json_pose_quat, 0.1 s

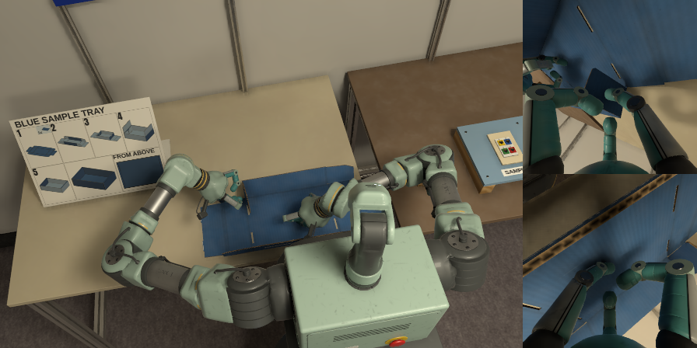R 379 62 16, 30 40 -87, 75 47 47, 9, tips 0 0 147, 16 9 108, -17 9 108. L 457 230 66, -1 -58 -82, 2 82 -58, 9, tips 0 0 146, 16 -9 108, -17 -9 108. Base. Camera -305 171 1335, 55 -1 -84, -15 -99 -8
{"right": {"position": [0.379, 0.062, 0.016], "rotation": [0.039, 0.450, 0.855, 0.254], "gripper": 0.009, "thumb": [0.000, 0.000, 0.147], "index": [0.016, 0.009, 0.108], "middle": [-0.017, 0.009, 0.108]}, "left": {"position": [0.457, 0.230, 0.066], "rotation": [0.003, -0.012, -0.953, 0.302], "gripper": 0.009, "thumb": [0.000, 0.000, 0.146], "index": [0.016, -0.009, 0.108], "middle": [-0.017, -0.009, 0.108]}, "base": [0.000, 0.000, 0.000]}

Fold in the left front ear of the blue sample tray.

{"right": {"position": [0.381, 0.060, 0.010], "rotation": [0.037, 0.451, 0.856, 0.250], "gripper": 0.018, "thumb": [0.000, -0.012, 0.153], "middle": [-0.017, 0.010, 0.108]}, "left": {"position": [0.426, 0.260, 0.072], "rotation": [0.005, -0.012, -0.953, 0.302], "gripper": 0.010, "index": [0.016, -0.010, 0.109], "middle": [-0.017, -0.010, 0.109]}}
